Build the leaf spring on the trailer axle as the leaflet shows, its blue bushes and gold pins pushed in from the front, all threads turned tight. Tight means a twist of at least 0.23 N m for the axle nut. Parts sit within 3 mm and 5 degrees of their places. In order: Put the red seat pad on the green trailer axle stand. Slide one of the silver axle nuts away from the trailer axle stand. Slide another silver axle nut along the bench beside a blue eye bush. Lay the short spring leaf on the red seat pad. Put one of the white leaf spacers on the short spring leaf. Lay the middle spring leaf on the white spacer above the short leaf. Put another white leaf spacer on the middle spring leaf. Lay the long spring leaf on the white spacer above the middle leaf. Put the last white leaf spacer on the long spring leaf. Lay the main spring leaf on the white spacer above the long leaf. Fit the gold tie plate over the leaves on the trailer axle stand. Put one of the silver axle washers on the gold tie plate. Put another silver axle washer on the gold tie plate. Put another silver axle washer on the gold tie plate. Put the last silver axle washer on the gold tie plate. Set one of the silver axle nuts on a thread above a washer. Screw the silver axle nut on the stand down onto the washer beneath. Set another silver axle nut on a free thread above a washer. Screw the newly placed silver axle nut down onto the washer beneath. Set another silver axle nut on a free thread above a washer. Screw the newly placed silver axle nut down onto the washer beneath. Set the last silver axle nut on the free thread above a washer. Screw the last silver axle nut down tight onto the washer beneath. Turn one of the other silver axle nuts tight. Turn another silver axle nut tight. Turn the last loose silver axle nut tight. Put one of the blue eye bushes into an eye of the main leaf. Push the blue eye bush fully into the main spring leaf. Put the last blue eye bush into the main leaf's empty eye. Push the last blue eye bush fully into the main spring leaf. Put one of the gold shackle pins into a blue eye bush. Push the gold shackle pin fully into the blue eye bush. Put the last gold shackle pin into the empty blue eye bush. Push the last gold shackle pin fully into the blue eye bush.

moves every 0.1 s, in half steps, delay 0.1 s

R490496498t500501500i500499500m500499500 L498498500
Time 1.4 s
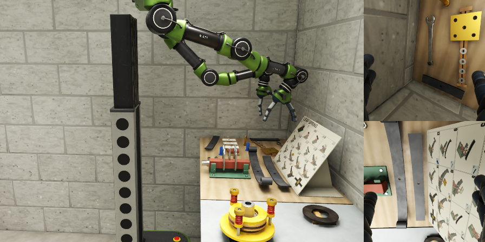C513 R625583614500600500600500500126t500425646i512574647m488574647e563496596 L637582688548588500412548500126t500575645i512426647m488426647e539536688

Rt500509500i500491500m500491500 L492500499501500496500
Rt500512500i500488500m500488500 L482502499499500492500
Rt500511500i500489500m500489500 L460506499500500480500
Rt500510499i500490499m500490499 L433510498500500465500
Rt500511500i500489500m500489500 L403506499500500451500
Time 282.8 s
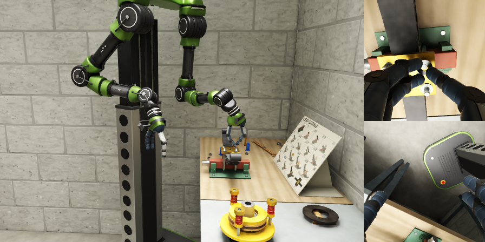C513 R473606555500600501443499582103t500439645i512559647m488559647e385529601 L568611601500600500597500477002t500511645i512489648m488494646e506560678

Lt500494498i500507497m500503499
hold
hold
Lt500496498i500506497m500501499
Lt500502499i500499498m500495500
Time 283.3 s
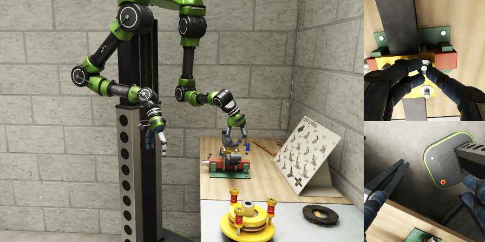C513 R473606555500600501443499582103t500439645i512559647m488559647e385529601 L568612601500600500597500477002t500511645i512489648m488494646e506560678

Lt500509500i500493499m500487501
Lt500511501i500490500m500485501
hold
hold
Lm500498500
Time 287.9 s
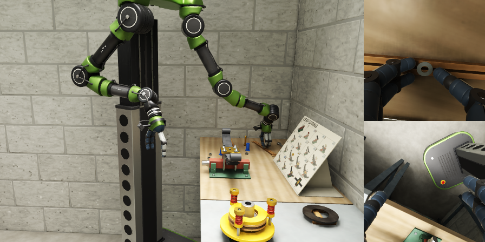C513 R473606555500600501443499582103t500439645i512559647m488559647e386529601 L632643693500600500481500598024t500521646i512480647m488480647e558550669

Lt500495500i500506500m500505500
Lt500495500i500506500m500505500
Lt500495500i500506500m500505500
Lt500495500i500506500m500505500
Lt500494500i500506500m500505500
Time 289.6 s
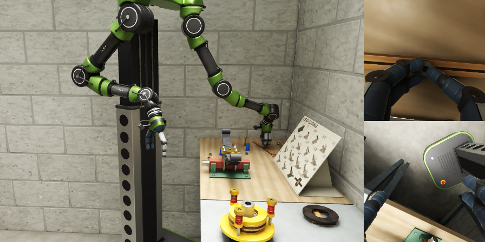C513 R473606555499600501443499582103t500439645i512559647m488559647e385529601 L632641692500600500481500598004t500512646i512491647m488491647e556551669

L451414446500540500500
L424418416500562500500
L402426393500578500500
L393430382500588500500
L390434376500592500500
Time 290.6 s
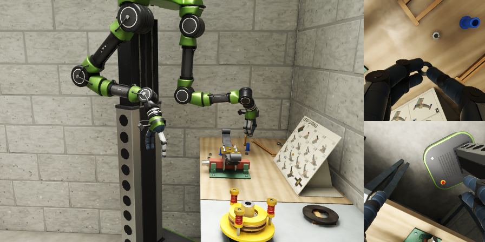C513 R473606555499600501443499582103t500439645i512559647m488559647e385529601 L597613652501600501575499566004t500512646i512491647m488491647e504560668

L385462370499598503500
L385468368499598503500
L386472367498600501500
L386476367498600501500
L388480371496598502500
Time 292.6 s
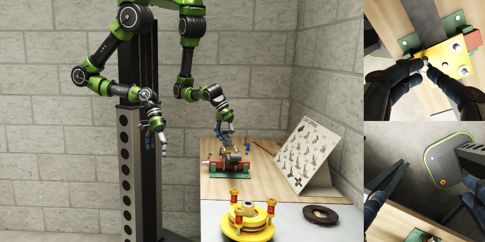C513 R473606555500600501443499582103t500439645i512559647m488559647e385529601 L553606602500600500584500445004t500512646i512491647m488491647e502557690

L500530500
hold
hold
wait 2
Lt500492497i500506497m500505498
Lt500499498i500499498m500498499
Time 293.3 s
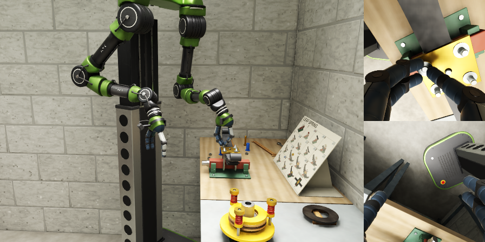C513 R473606555500600501443499582103t500439645i512559647m488559647e385529601 L553611602500600500584500445004t500512646i512491647m488491647e502557690

Lt500508500i500491500m500491500
Lt500511500i500489500m500488500
Li500490501
hold
Li500498500m500498500
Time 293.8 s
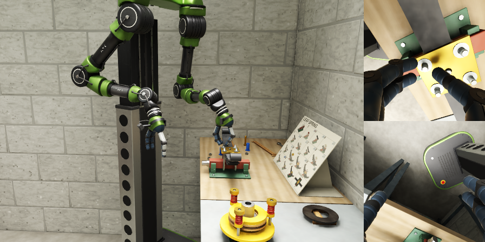C513 R473606555500600501443499582103t500439645i512559647m488559647e385529601 L553611602500600500584500445022t500520645i512481647m488481647e502557690

hold
L497492503500498500500
L492478510500494500500
L477458531500484500500
L457442559500470500500
L433442590501452502500
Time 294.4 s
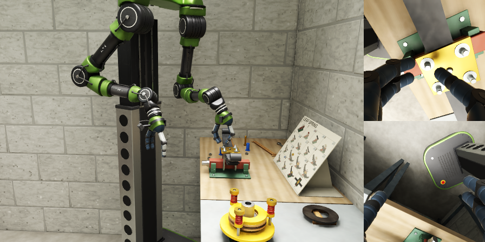C513 R473606555500600501443499582103t500439645i512559647m488559647e386529601 L552608604500600500586500448026t500522645i512479647m488479647e502556692

L416454613501436502500
L413480628502420504500
L423508634502408504500
L450544626502398504500
L482584609501392502500
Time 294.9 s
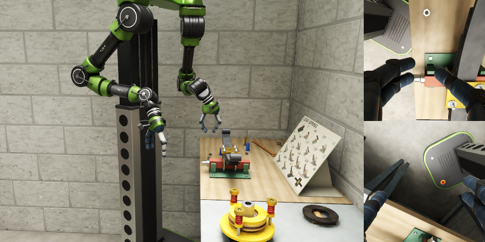C513 R473605556500600501443499582103t500439645i512559647m488559647e386529601 L536601626498600499600502492026t500522645i512479647m488479647e506547713

L513614582501396502500
L535630557502404504500
L541620536502424504500
L536592521501444502500
L525558511500466500500
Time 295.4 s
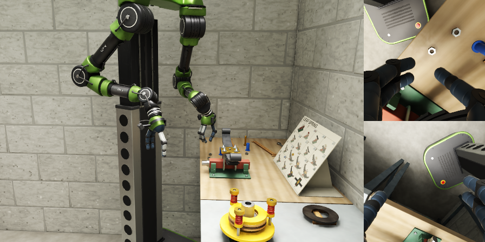C513 R473605556500600501443499582103t500439645i512559647m488559647e385529601 L537622644497600497581504559026t500522645i512479647m488479647e497546713

L513528505500484500500
hold
L503502501
hold
hold
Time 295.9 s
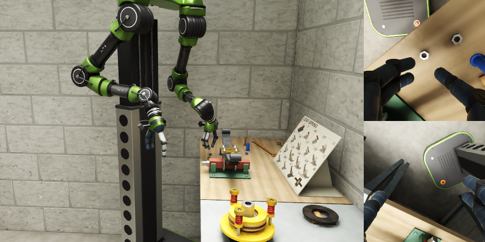C513 R473605555500600501443499582103t500439645i512559647m488559647e385529601 L540630645497600497571504570026t500522645i512479647m488479647e492548708

L499514498
L499530498
L499554498
L499570498
L499572498
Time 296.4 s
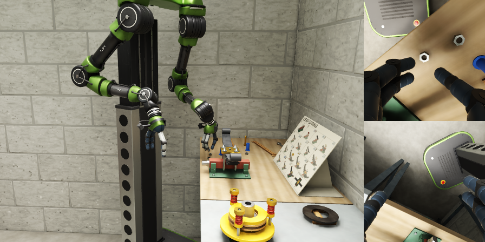C513 R473606555500600501443499582103t500439645i512559647m488559647e385529601 L540634645497600497571504570026t500522645i512479647m488479647e493549707

L501562497
L502544499
L502528499
L500516500
L500510500500498500500t500496500i500505500m500504500
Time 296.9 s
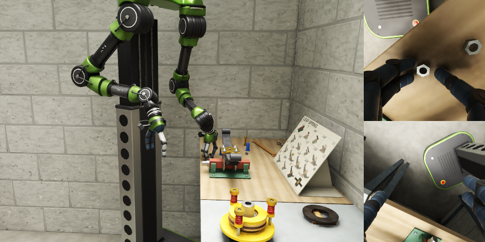C513 R473605555500600501443499582103t500439645i512559647m488559647e385529601 L540646645498600497571504570026t500522645i512479647m488479647e495551703

Li500506500m500505500
Lm500505500
L497508499i500506500m500505500
Lt500496501i500506500m500505500
Li500506500m500505500
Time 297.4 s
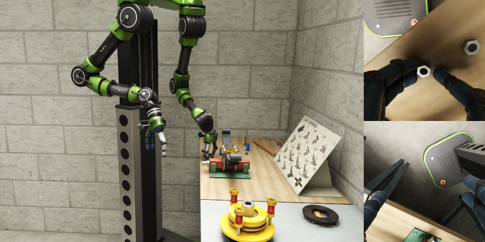C513 R473606556500600501443499582103t500439645i512559647m488559647e386529601 L541646645499600498570502571019t500520645i512485647m488484647e496551703

Li500506499m500505500
Lt500495500i500506500m500505500
Lt500494500i500506500m500505500
Lm500505500
Lt500496499i500503499m500502499
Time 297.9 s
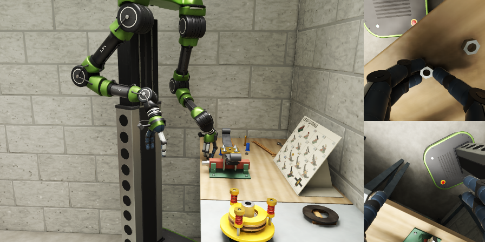C513 R473606556500600501443499582103t500439645i512559647m488559647e386529601 L541645645499600498570502571011t500520646i512493647m488491647e496551703

Lt500490496i500506496m500506497
Lt500484493i500510494m500510494
Lt500483493i500511494m500511494
hold
hold
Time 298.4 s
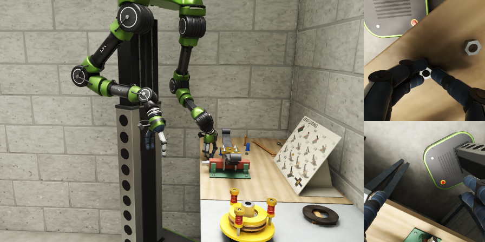C513 R473606556500600501443499582103t500439645i512559647m488559647e386529601 L540646645499600498570502571006t500517644i512495646m488493646e496551703

L497494499t500486495
L497478499
L495444498501502502500
L489410496501504502500
L475380489498508501500
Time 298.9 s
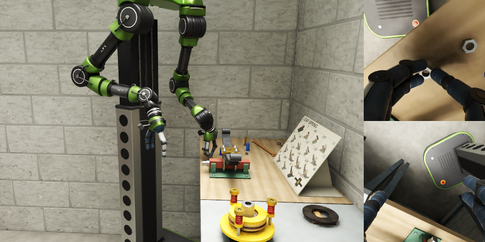C513 R473605555500600501443499582103t500439645i512559647m488559647e385529601 L540641645498600498571503571006t500517644i512495646m488493646e495551704

L463364482498512501500
L459354468499516503500
L464354450499520503500
L487368424499522503500
L514392397499524503500
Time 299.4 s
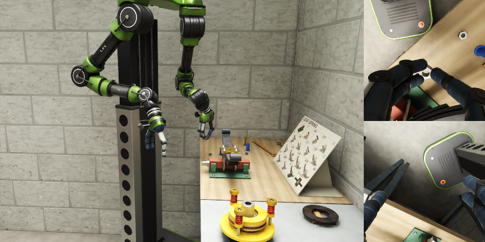C513 R473605556500600501443499582103t500439645i512559647m488559647e385529601 L533612639497600497578504563005t500517644i512495646m488493646e503547713

L546428375499524503500
L571462366499522503500
L585490369501520502500
L589506378500516500500
L575510404500512500500
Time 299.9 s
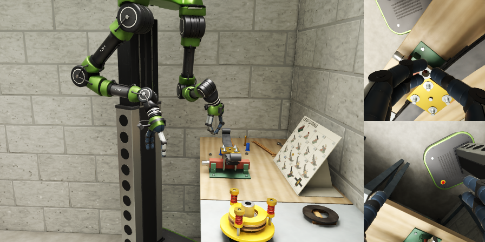C513 R473605555500600501443499582103t500439645i512559647m488559647e385529601 L544601613494600497587506550005t500517644i512495646m488493646e506557690

L554510436498508501500
L529506467
hold
hold
L500500500499500498500
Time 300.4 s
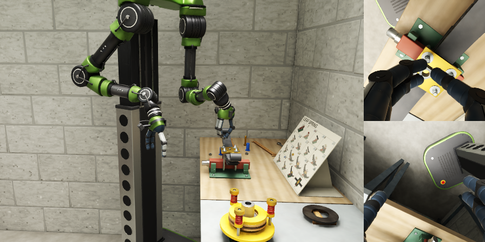C513 R473606555500600501443499582103t500439645i512559647m488559647e385529601 L553602602493600498589507546005t500517644i512495646m488493646e510560674

hold
L500500500
L501506502
L501516502
L499532503
L499548503
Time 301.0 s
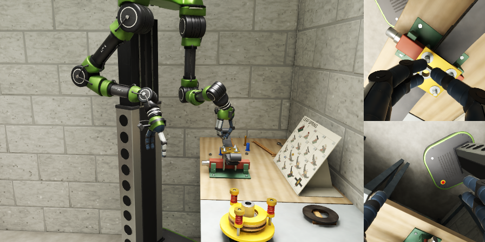C513 R473606555500600501443499582103t500439645i512559647m488559647e386529601 L553603602494600497589507546005t500517644i512495646m488493646e510560675

L499548503
L501538502
L501520502
hold
hold
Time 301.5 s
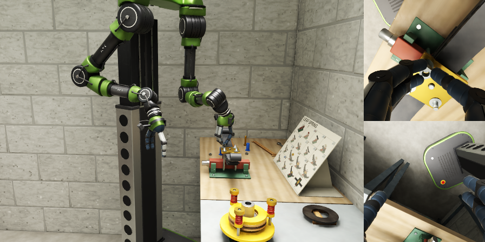C513 R473606555500600501443499582103t500439645i512559647m488559647e385529601 L553611602494600497589507546005t500517644i512495646m488493646e510560676

hold
L500504500
L500508500500504500500
L500508500500518500500
L501504502500540500500
L501502502500568500500
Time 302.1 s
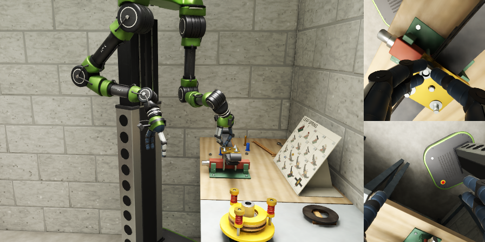C513 R473606555500600501443499582103t500439645i512559647m488559647e385529601 L553613602494600498590507543005t500517644i512495646m488493646e509560676

L501502502500592500500
L503502501500606500500
L503502501498612501500
L503502501498614501500
L503502501497610499500
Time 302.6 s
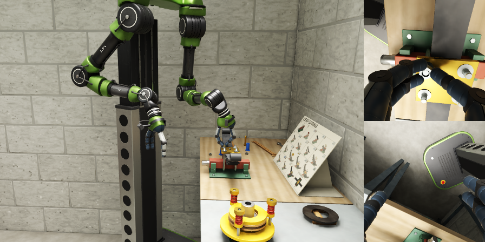C513 R473606555500600501443499582103t500439645i512559647m488559647e386529601 L553613603493600502598507483005t500516644i512495646m488493646e506559683

L503502501497594499500
L503502501497572499500
L503500501499544498500
L503500501500522500500t500488496i500512495m500512495
L503502501500508500500
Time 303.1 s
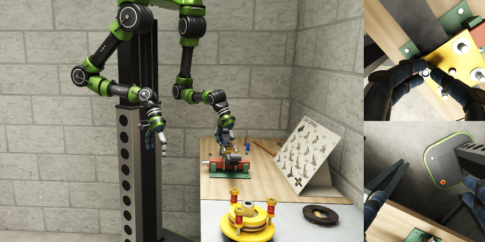C513 R473606555500600501443499582103t500439645i512559647m488559647e386529601 L553613603496600505569507428005t500516644i512495646m488493646e501557687

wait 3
Lt500494498i500506497m500506497
Lt500499500i500500501m500500501
Lt500501500i500498500m500498500
Lt500503500i500497500m500498500
Lt500504500i500497499m500497499
Lt500508500i500488500m500489500
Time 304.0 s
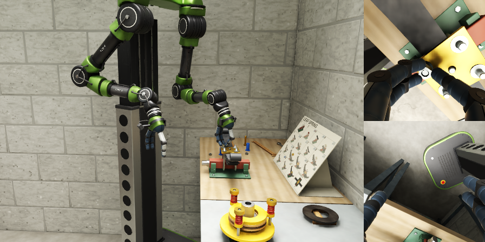C513 R473606555500600501443499582103t500439645i512559647m488559647e385529601 L553613603496600505567506426009t500518645i512493647m488490646e501557687

Li500484500m500487500
Lt500502500m500488500
Lt500498500i500494500m500495500
Li500499500m500500501
hold
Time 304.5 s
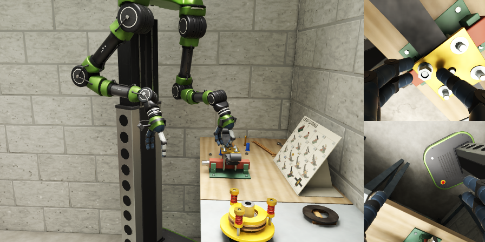C513 R473606555500600501443499582103t500439645i512559647m488559647e385529601 L554613603496600505567507426029t500523645i512478646m488477646e501557687

hold
L492500502497500497500t500500501
L476500505490500493500
L462500509488500492500
L461500511490500493500
L466500513
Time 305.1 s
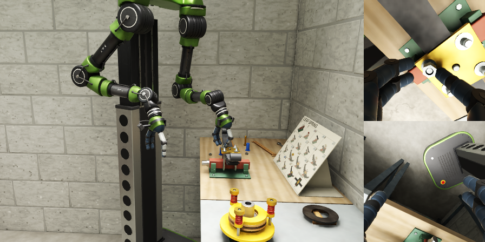C513 R473606555500600501443499582103t500439645i512559647m488559647e386529601 L551613603499600501567502426029t500524646i512478646m488479647e500556692

L474500516t500496499
L485502520t500494498
L497502521t500494498
L508502523t500494498
L518502520
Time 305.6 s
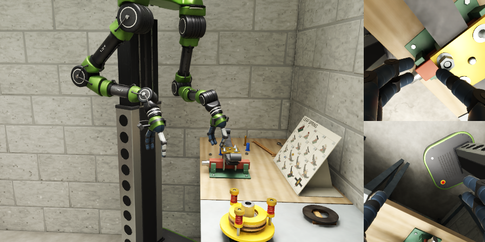C513 R473606555500600501443499582103t500439645i512559647m488559647e385529601 L546613606500600499567499426028t500523645i512478646m488479647e499554698

L528502518
L534500511t500502501
L536502506t500505502
L533502496t500508503
L528502489t500510503
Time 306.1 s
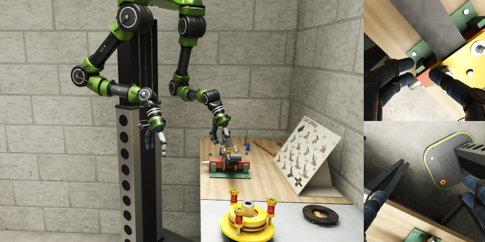C513 R472605556500600501443499582103t500439645i512559647m488559647e385529601 L550613609500600499567499426019t500514643i512478646m488479647e495553697

L520502482t500512504
L512502477t500513504
L499502474t500512503
L490500478
L481500482t500501500
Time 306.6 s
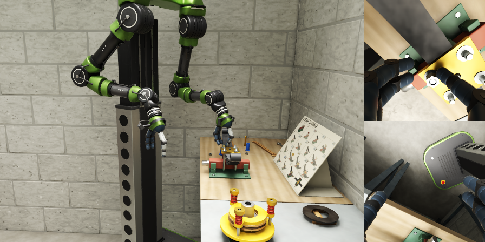C513 R473606555500600501443499582103t500439645i512559647m488559647e386529601 L553613606500600499567499426031t500527647i512478646m488479647e497555693

L475500489t500496499
L472500495t500494499
L472500502
L475500507t500493498
L480500514t500493498
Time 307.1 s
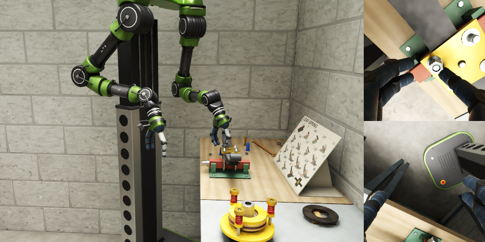C513 R473606555500600501443499582103t500439645i512559647m488559647e385529601 L549613604500600499567499426032t500528647i512478646m488479647e499555695

L487502519t500492498
L497502523t500493498
L506502523t500494498
L518500520
L526500519
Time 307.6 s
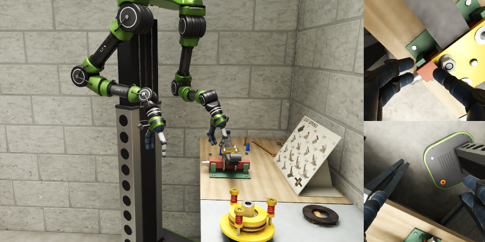C513 R472606555500600501443499582103t500439645i512559647m488559647e385529601 L546613606500600499567499426023t500519644i512478646m488479647e498554698

L532500512t500502501
L535502504t500505502
L533502496t500508503
L528502489t500510504
L520502482t500512504
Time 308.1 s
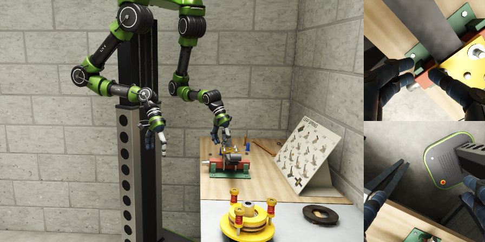C513 R473605556500600501443499582103t500439645i512559647m488559647e385529601 L551613609500600499567499426018t500514642i512478646m488479647e495554696

L512502477t500513504
L500502476t500513503
L488502479
L480500485t500502500
L475500489t500496499
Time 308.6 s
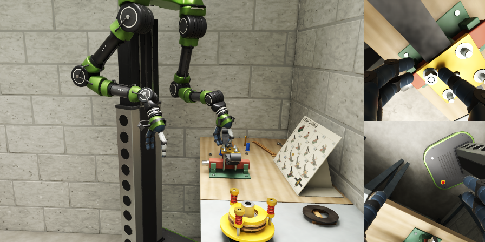C513 R473606555500600501443499582103t500439645i512559647m488559647e386529601 L553614605500600499567499426033t500528647i512478646m488479647e497555693

L473500495t500494499
L472500502t500494499
L473500508t500493498
L478500514t500492498
L487500519t500492498
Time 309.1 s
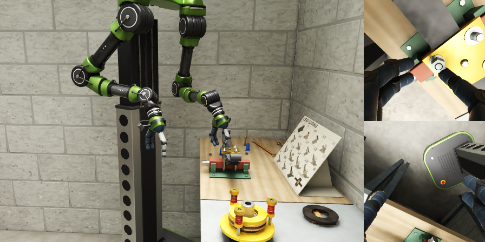C513 R473606555500600501443499582103t500439645i512559647m488559647e385529601 L548614604500600499567499426032t500528647i512478646m488479647e500555696

L497500521t500492498
L508502523
L518502520
L526502519
L532502512t500503501
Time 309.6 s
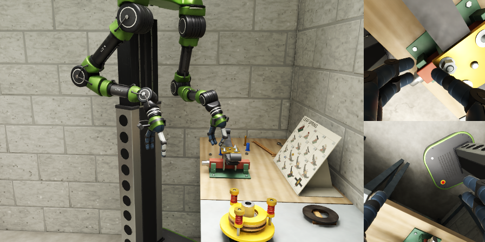C513 R472605555500600501443499582103t500439645i512559647m488559647e385529601 L547614607500600499567499426021t500517644i512478646m488479647e498553698

L535502504t500506502
L533502496t500508503
L528502489t500510503
L520502482t500512504
L512502477t500514504
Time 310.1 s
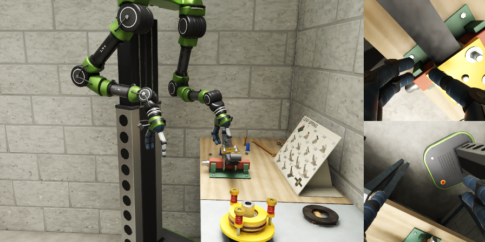C513 R473605556500600501443499582103t500439645i512559647m488559647e386529601 L552614609500600499567500426019t500514643i512478646m488479647e495554695

L499502474t500513503
L488500479t500508501
L482500484t500502500
L475500489t500496499
L473500495t500494499
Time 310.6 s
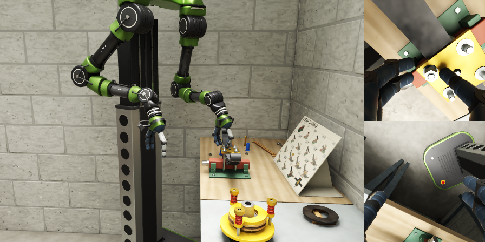C513 R473606555500600501443499582103t500439645i512559647m488559647e385529601 L552614605500600499567499426034t500529647i512478646m488479647e498555693

L472500502t500494499
L473500508t500493499
L480502514t500493498
L487502519t500492498
L497502523t500493498
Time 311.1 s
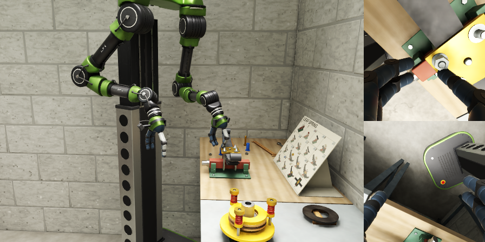C513 R473606555500600501443499582103t500439645i512559647m488559647e385529601 L547614604500600499567499426030t500526646i512478646m488479647e500554696

L506500523t500494499
L518500520
L528500518
L532502512t500503501
L535502504t500506501
